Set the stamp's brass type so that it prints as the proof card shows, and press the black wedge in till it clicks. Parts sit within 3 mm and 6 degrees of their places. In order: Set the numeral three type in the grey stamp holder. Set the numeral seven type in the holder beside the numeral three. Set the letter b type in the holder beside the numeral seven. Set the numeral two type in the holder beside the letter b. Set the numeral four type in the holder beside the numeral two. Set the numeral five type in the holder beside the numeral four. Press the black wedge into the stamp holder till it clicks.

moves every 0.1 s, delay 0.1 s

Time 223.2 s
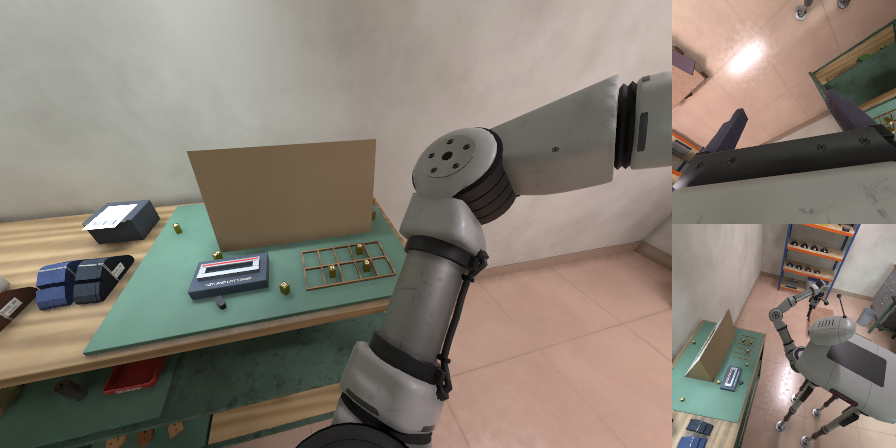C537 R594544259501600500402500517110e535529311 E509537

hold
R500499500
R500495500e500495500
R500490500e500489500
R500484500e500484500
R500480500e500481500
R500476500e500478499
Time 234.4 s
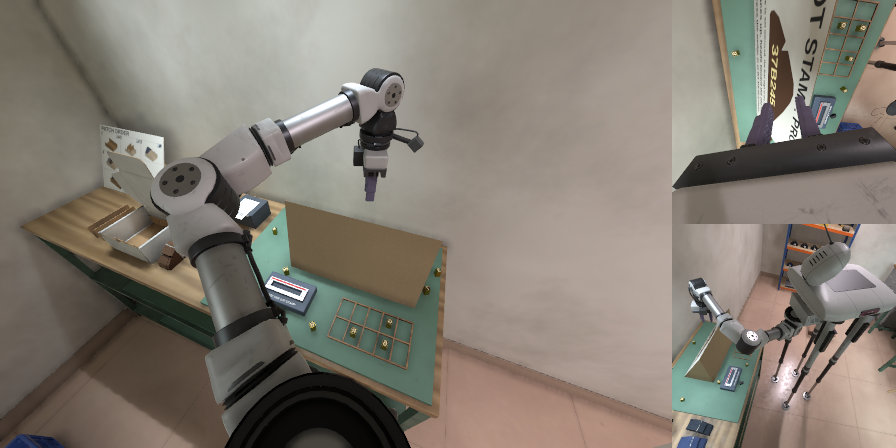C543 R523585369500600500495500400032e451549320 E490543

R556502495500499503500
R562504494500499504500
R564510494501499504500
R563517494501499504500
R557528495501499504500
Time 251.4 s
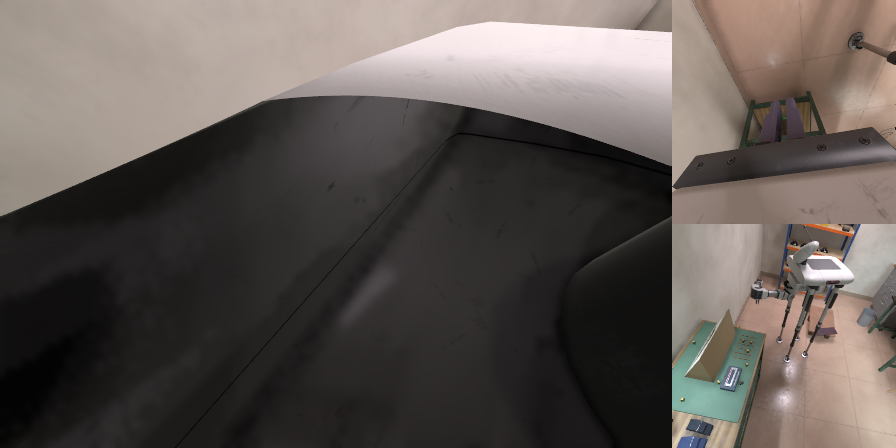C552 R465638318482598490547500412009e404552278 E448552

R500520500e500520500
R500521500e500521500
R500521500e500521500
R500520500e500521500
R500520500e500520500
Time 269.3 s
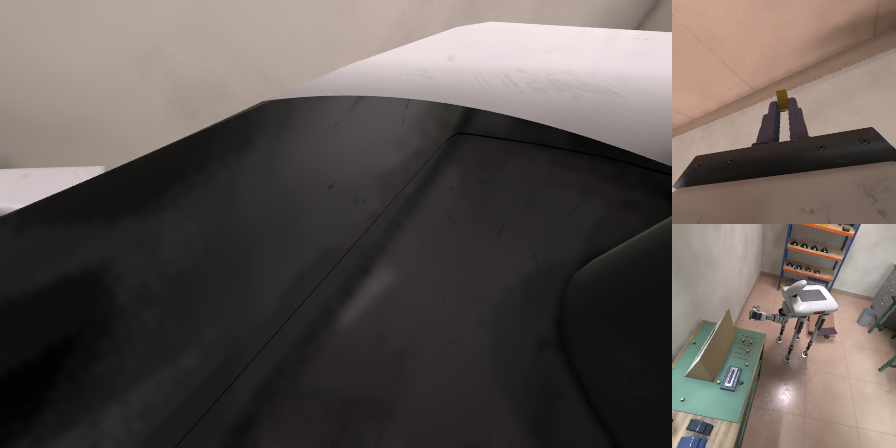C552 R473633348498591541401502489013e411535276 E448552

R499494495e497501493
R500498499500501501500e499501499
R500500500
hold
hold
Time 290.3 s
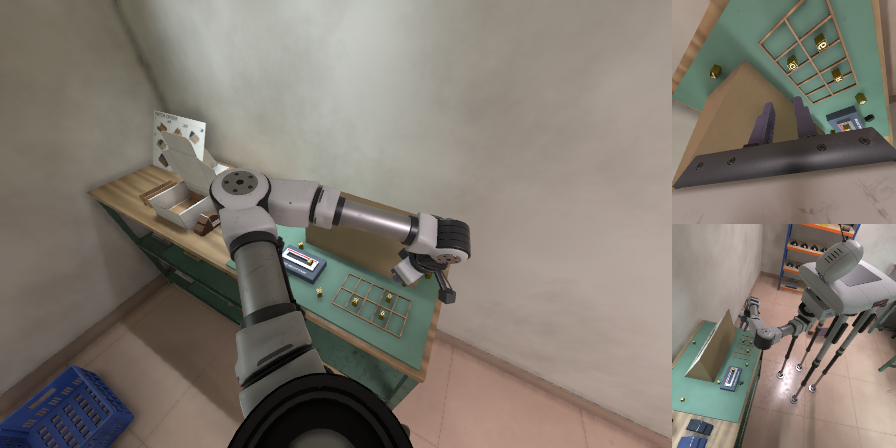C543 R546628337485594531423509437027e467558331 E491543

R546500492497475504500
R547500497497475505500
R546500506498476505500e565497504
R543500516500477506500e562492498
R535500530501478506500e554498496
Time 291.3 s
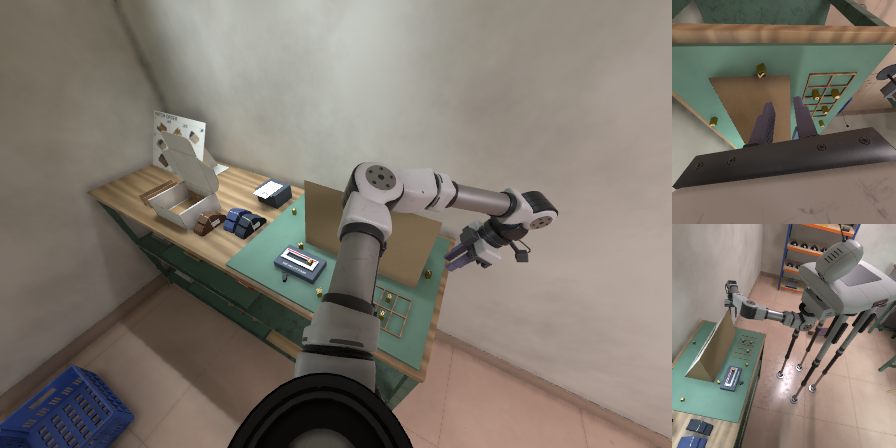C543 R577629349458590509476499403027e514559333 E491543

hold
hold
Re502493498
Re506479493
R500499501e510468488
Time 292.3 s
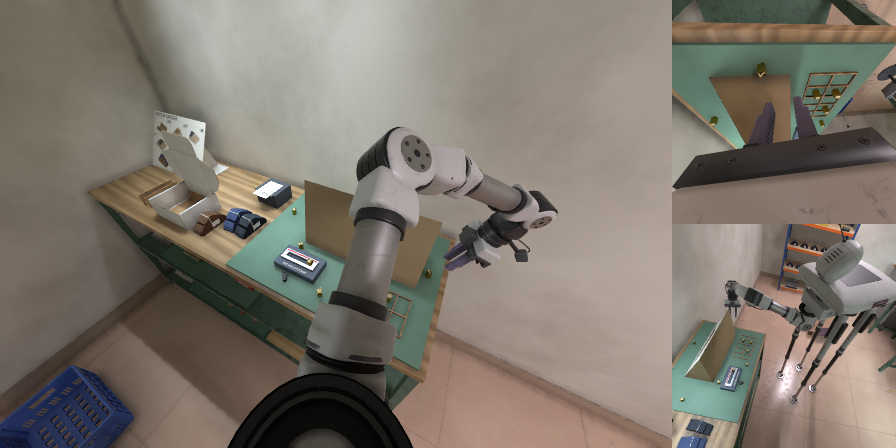C543 R577629349458590509475499403027e522539324 E491543

hold
hold
hold
R507513515501493503500e510528511
R512526527502487505500e519555519
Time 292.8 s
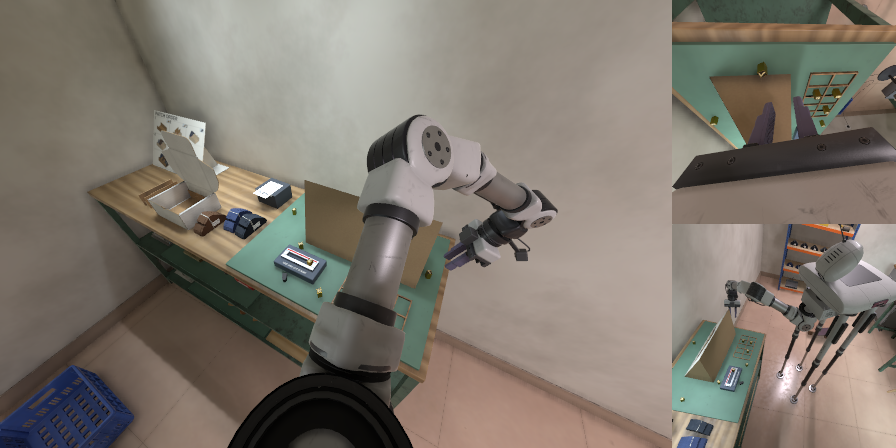C543 R578630351457590509478499402027e525540324 E491543

R510539524502486506500e518563518
R504539511502490505500e513548510
R500529502501494503500e508529504
R500518500501498501500e504513501
R500510500e500506501
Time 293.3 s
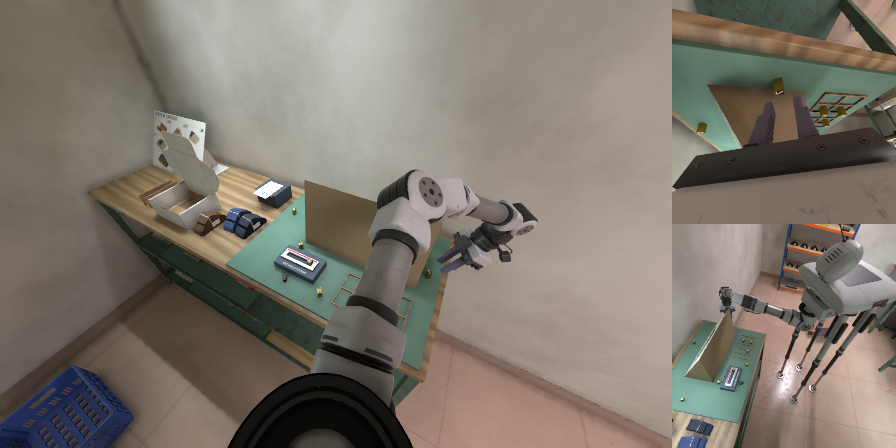C543 R580645357450586503494500400027e531561328 E491543

R500505500
hold
hold
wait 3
R497506504
R494512507500501500500
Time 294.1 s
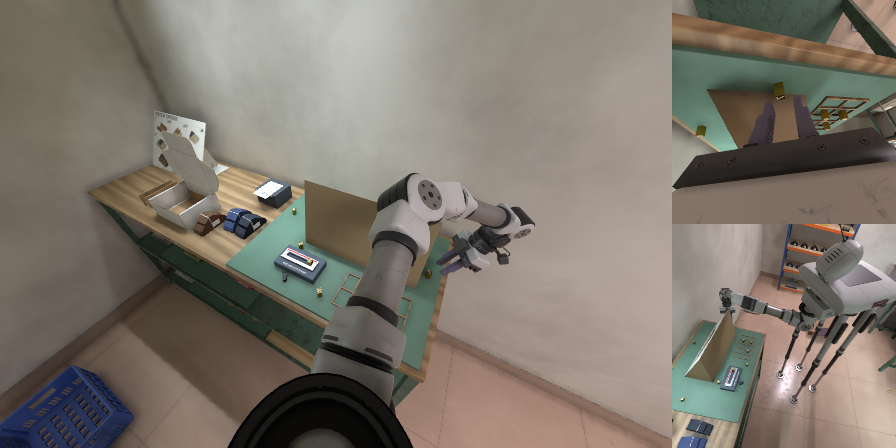C543 R580647357450587503494500400027e531562329 E491543

R491517506
R491517502
R492515500
R494511500500500500486
R496507501
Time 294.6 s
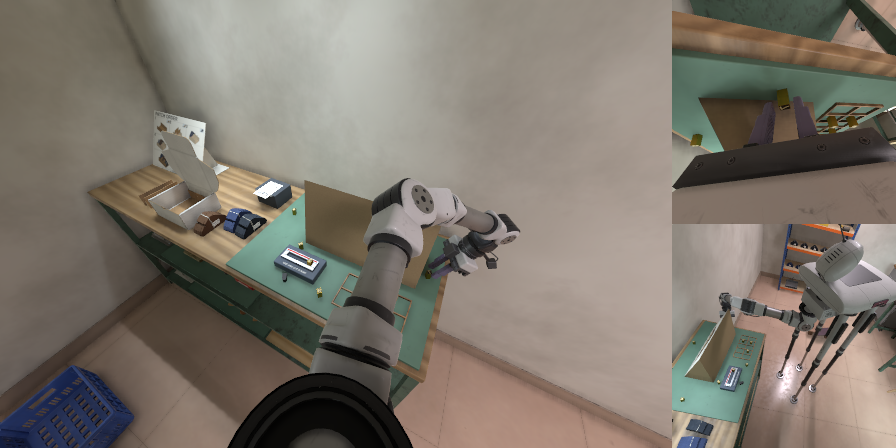C543 R576655359450586504493500400027e529565330 E491543

R497504501
hold
hold
hold
R500500500500500500492
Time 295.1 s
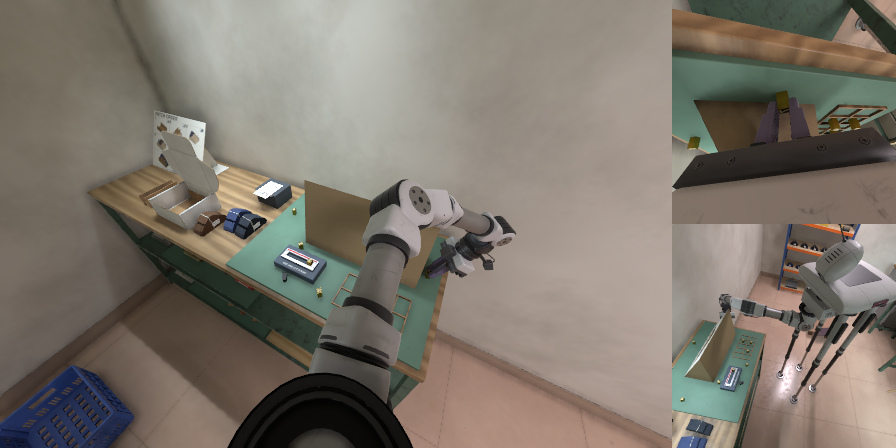C543 R575656359450586504493500400016e528566330 E491543

hold
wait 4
R500491500
R500480499
R501464499500501499500
R500453496
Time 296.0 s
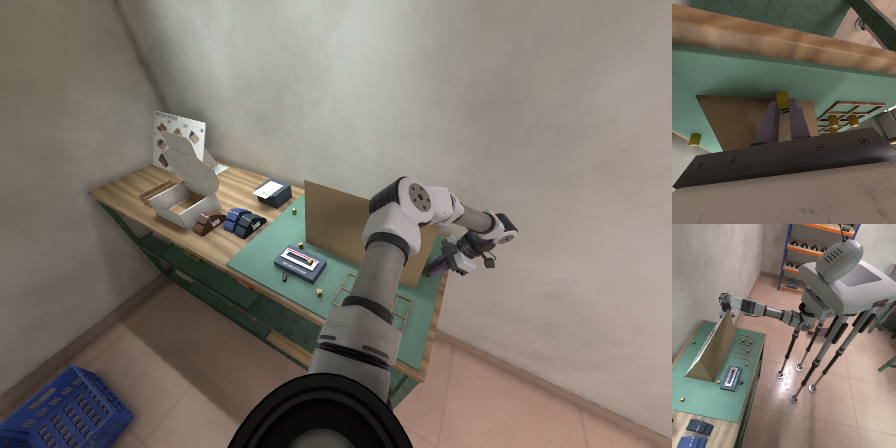C543 R575651359450587504493500400015e526561330 E491543

R499447483500503500500
R497452467499504500500e482468496
R495466450499505500500e481474497
R491482441499504501500e482482498
R479494442500505501500e475492503
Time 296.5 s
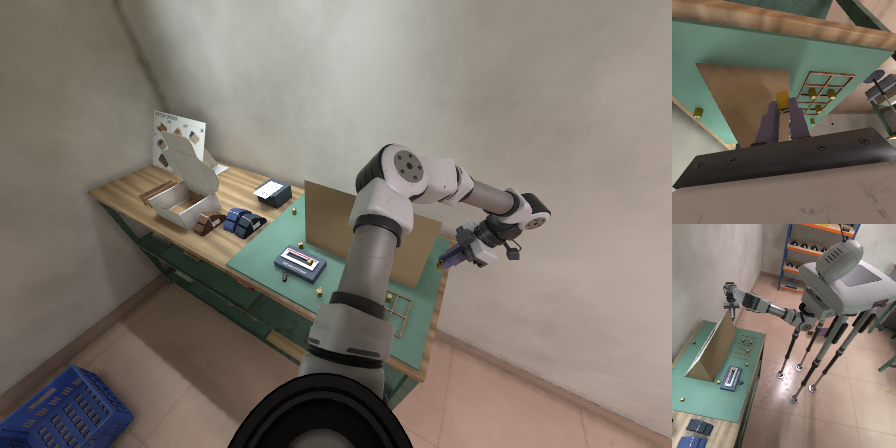C543 R573629344451587507486500401015e518546328 E491543

R465499452500505500500e465496506
R449500475499506500500e448502509
R438500497499506500500e440499505
R434501513499506501500e433502502
R435501521500506501500e432506498
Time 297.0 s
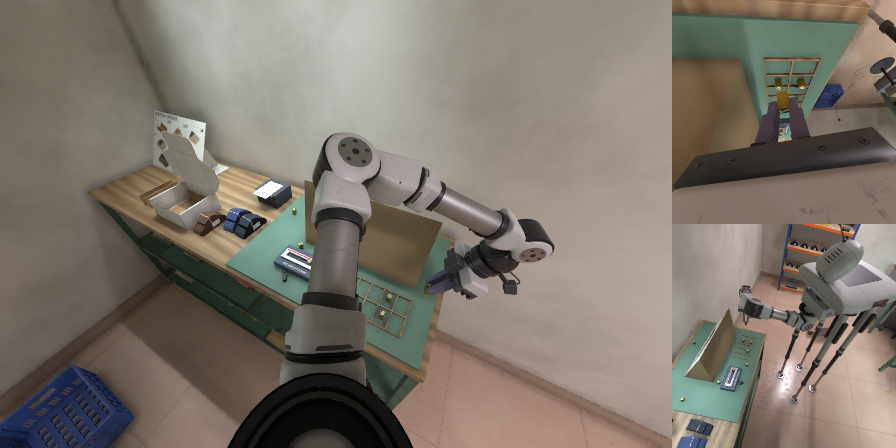C543 R551628330452587512476501403015e492545331 E491543

R437501526500506501500e434505492
R438500530500507500500
R439499532500507501500e441499481
R440499533500506501500e441509480
R441501533500506501500e445509477
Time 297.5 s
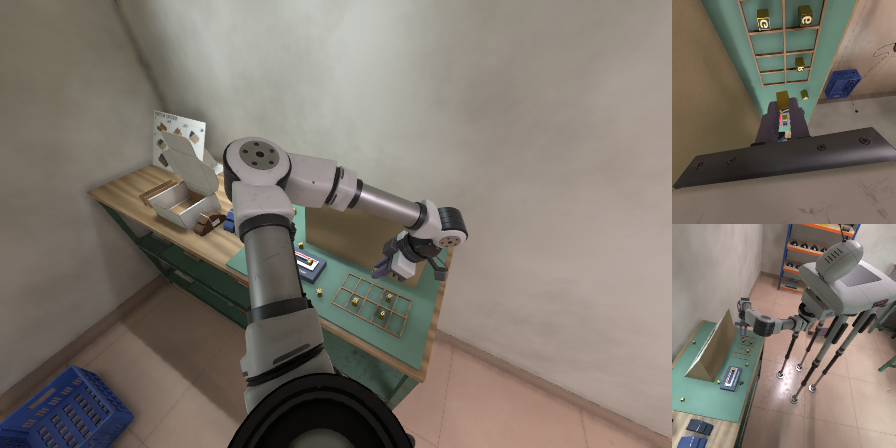C543 R519628344453587518465500407015e460547324 E491543

R440502534500506501500
R440502533501506501500
R441503533501505501500e457513473
R441506533500505501500e459519474
R443510531500504501500e468516477
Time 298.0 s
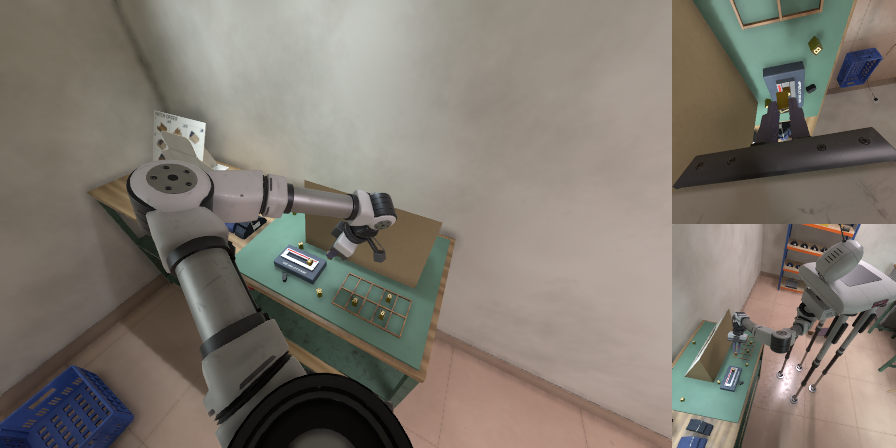C543 R489629361455586523456500410015e436552310 E491543

R454518525501504501500
R469524517501503500500
R485523509
R495517504
R501510501
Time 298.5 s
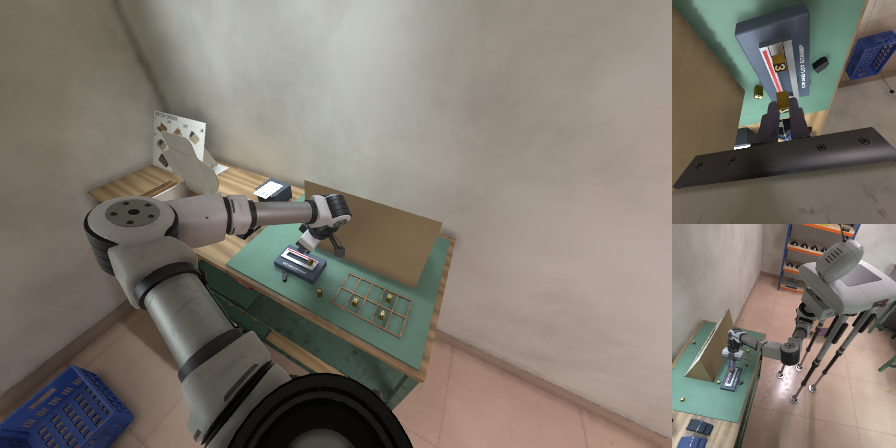C543 R471639371455586525451500413015e430558306 E491543

hold
R500501499
hold
R500500500
hold
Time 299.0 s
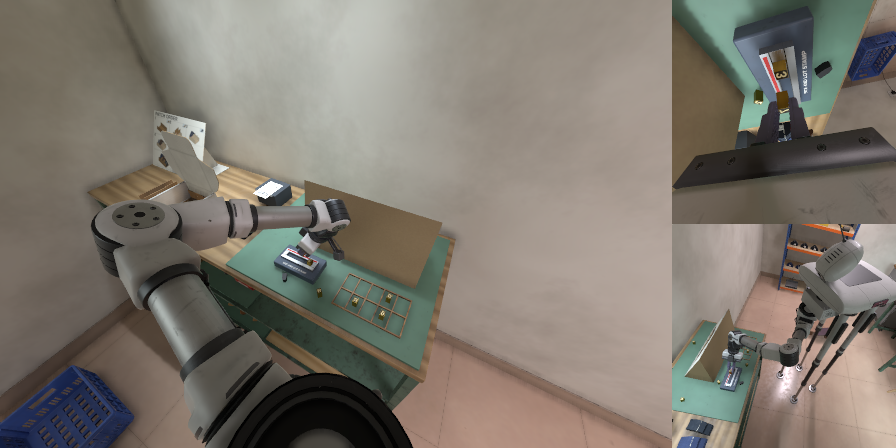C543 R471641371455586525451500413015e430558306 E491543

hold
hold
R500502496
R501505493
R501509494
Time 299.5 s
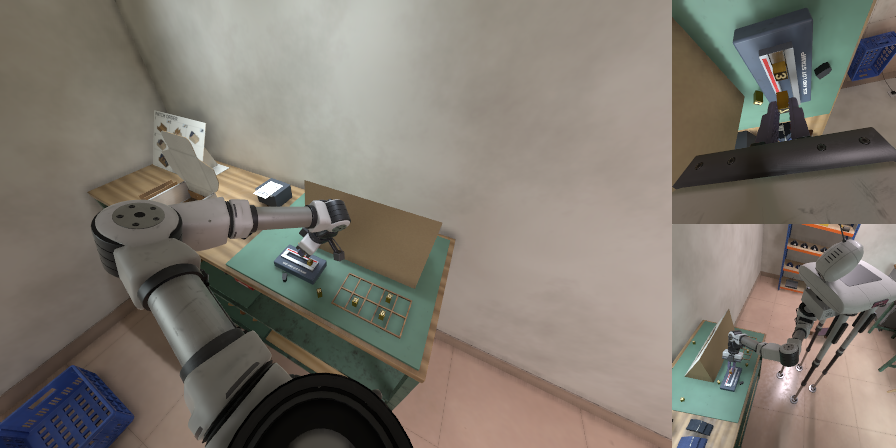C543 R471641370455586525451500413015e430559306 E491543

R501511498
R501511500
R500509500
R500508499
R500508499
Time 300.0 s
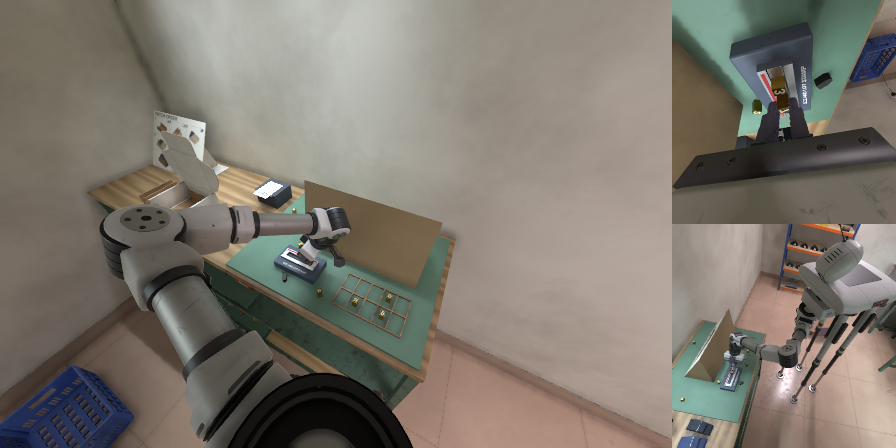C543 R472646369455586525451500413015e430561307 E491543

R501507500
R500505500
R500503500
hold
hold
R500501500500500500517
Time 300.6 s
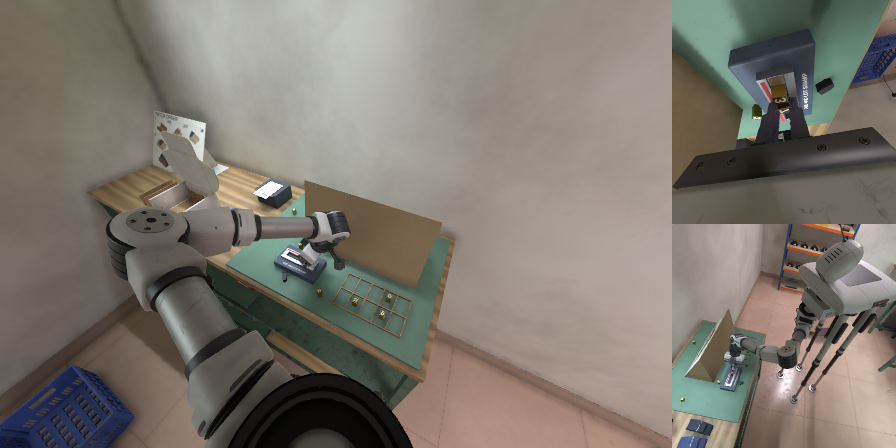C543 R472649369455586525451500413015e430563308 E491543

hold
hold
hold
hold
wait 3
R500491500
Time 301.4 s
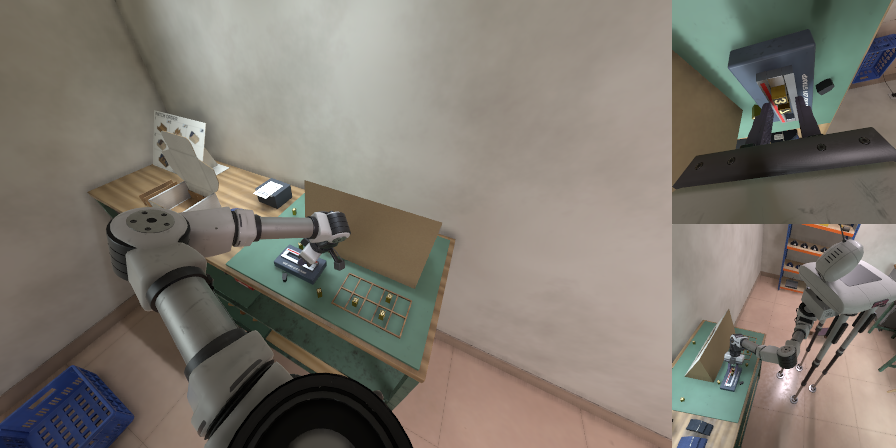C543 R472649369455586525451500413032e430563308 E491543

R501482498500499499500
R504480491501494494500
R508485484501487488500
R510493478500481483500
R511499476500477481500
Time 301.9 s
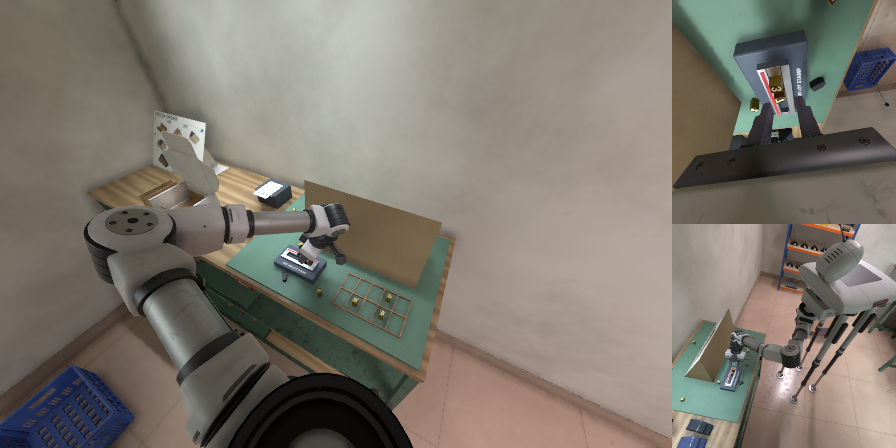C543 R474642365462590521462506408032e426561302 E491543

R511502476499475481500e480520479
R512502476498475481500
R512502475496475482500
R512501475495476483500
R511502475495479486500
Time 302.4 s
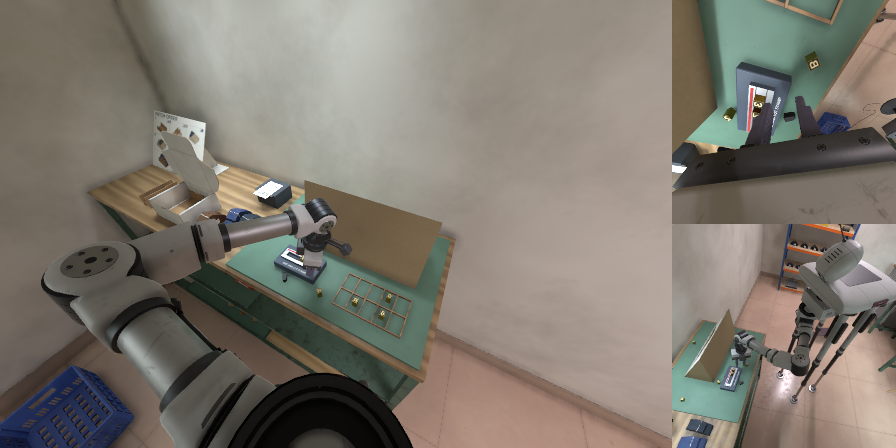C543 R480642352488599507508508401032e417570292 E491543

R510504476495483489500
R507508484497490494500
R504511492
R501509498
R500505499
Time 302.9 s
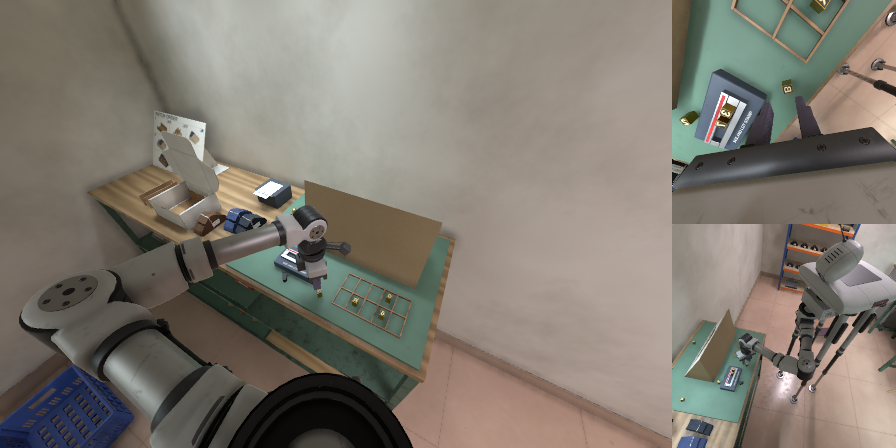C543 R483646344500600500528500404032e415575287 E491543

hold
hold
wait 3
R506501500
R512503499500499500500
R511507498
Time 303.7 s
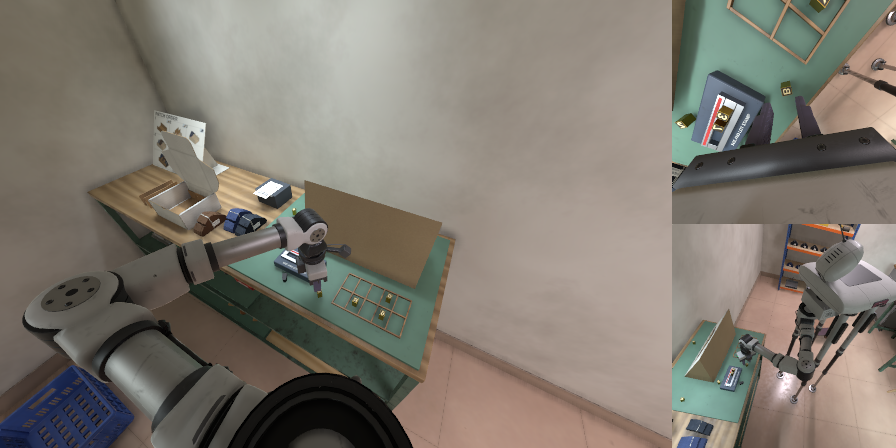C543 R485646344500600500528500404032e415575289 E491543

R505510499
R501514500
R500518500
R500517500
R500513500500500500481
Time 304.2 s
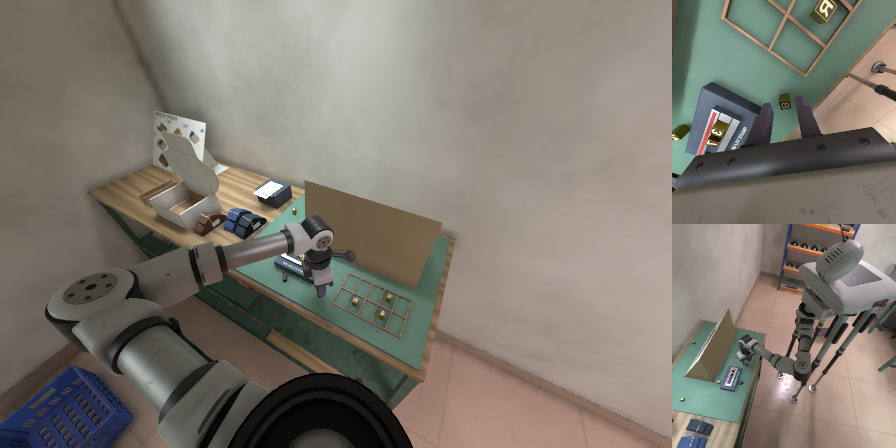C543 R487653343500600500529500404032e416579291 E491543

R500508500
R500505500
hold
hold
R499500500500500500490
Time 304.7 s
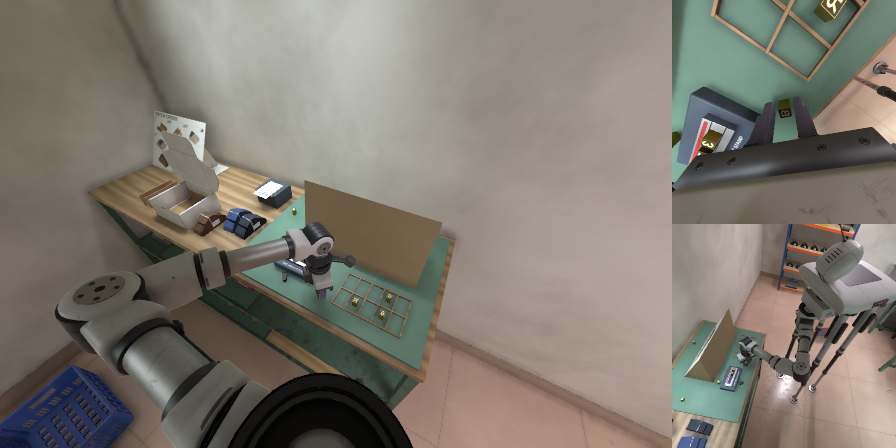C543 R487656343500600500529500404016e416580291 E491543

hold
hold
hold
R500491500
R500482500500499500500
R500474501500490500500
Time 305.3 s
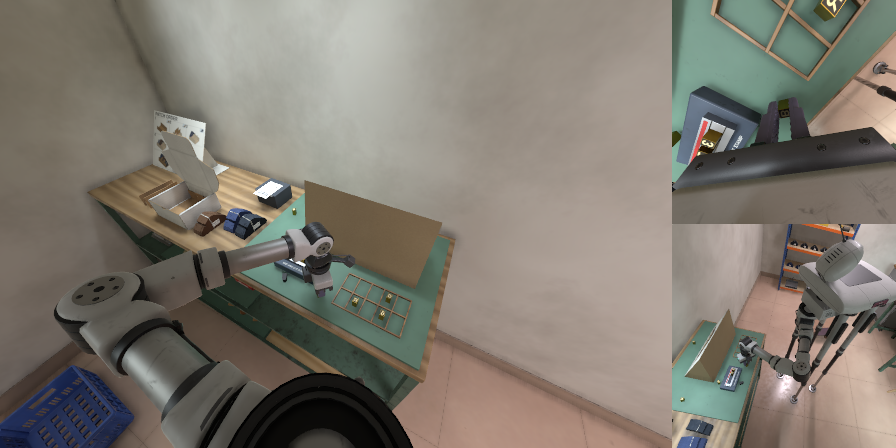C543 R487654343500600500529500404016e416578290 E491543

R498472503500479500500
R495474507500469500500
R493479511500464500500e500493499
R491486514500461500500e501497501
R490490515500461500500
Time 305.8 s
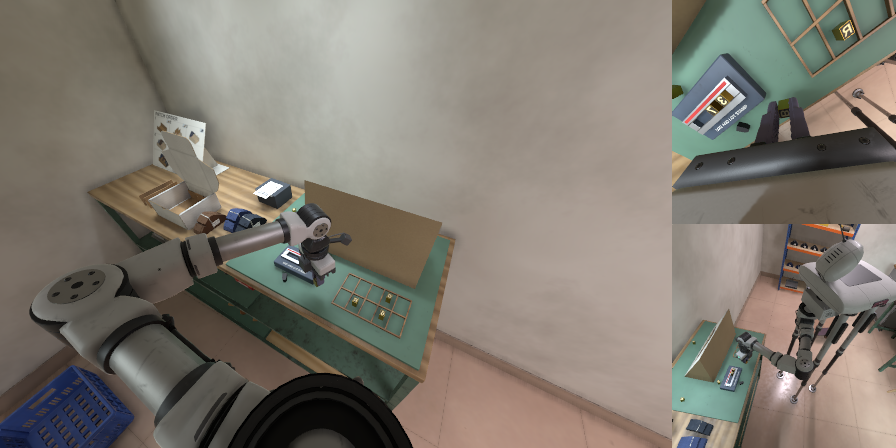C543 R485642347500600500568500427016e416573290 E491543

R489493516500460500500
R489495515500460500500
R489497515500461501500
R489498515500461501500
R490499516500461500500
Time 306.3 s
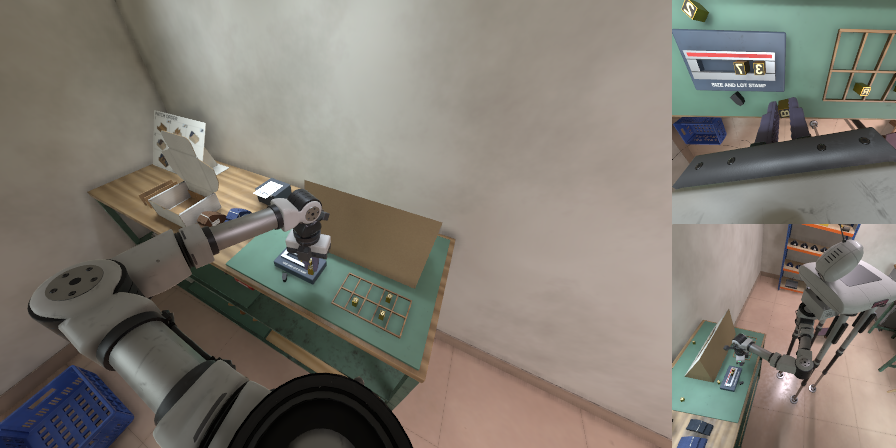C543 R479639354500600500599500488016e417571291 E491543

R490499516501460500500
R489500516501460500500
R488500517500461501500e503503506
R487500518500461500500e504503507
R487500519500462500500
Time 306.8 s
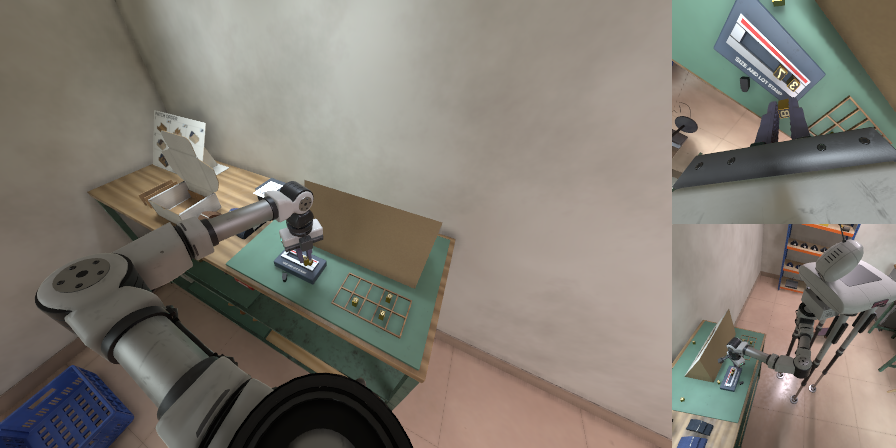C543 R473639363500600500584500555016e418572293 E491543

R486501519500466501500
R488501518500472501500
R491504513501483500500
R495507507501493500500
R498506503
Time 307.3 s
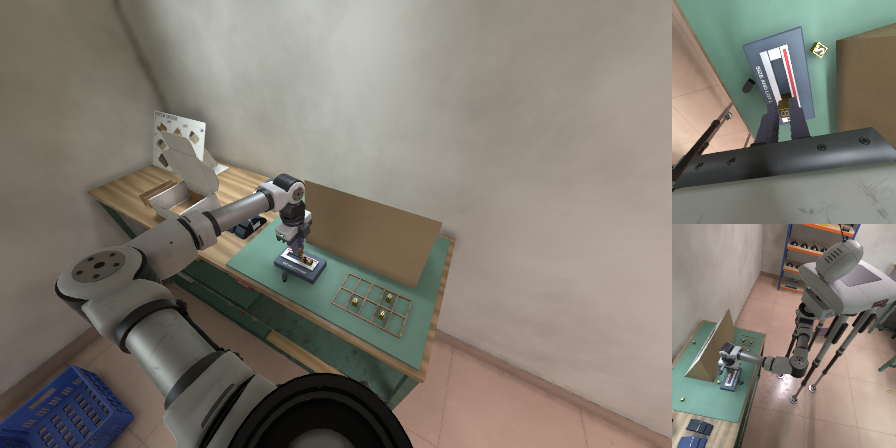C543 R468640371500600500550500587016e419572296 E491543

R499503502
R500501501500500500500
R500500500
hold
hold
hold
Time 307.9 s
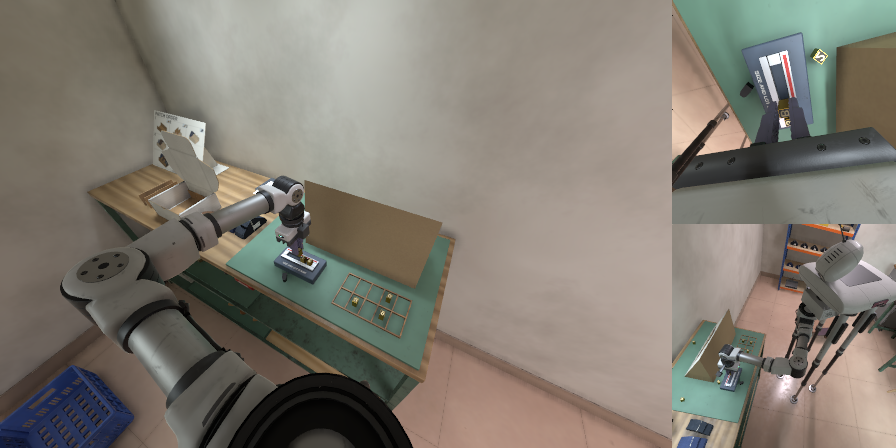C543 R467641372500600500549500587016e420572296 E491543

R498501500499499499500
R497503500
R497508500
R499511500
R500511500
R501510500
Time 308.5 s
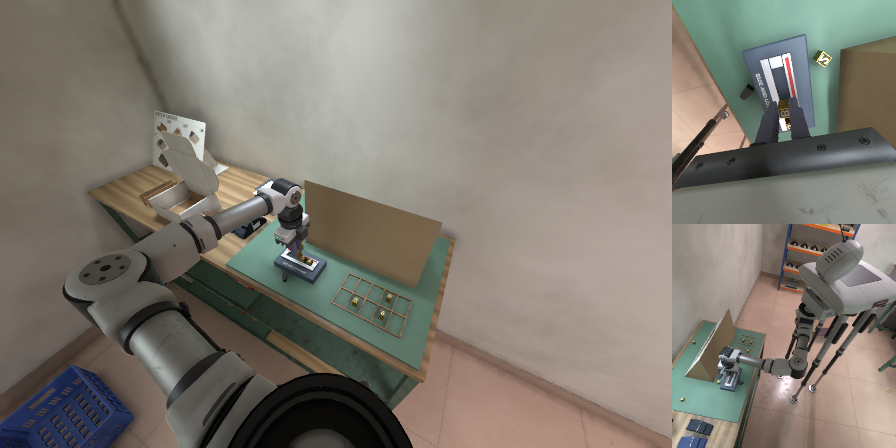C543 R466645372501600499548500588016e420575296 E491543

R501509500
R501508499
R501507499
R502505499
R504502498
